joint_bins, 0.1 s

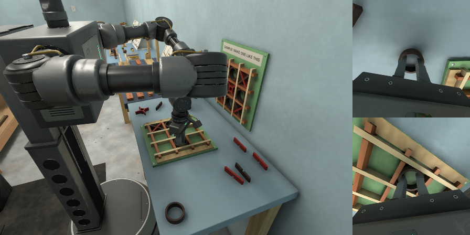R joints 93 12 -114 114 -67 -8 45, 433 -102 28, 0 0 -100, -58 -82 0, 24. L joints 94 28 -120 99 -62 -1 -25, 525 229 16, 0 0 -100, -10 -100 0, 24. Torso joints 720. Base. Camera 335 -702 563, 11 83 -55, 99 -16 -3

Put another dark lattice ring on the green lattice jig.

128 128 128 128 128 128 128 62 130 128 129 129 127 129 129 64 128 128 128 128
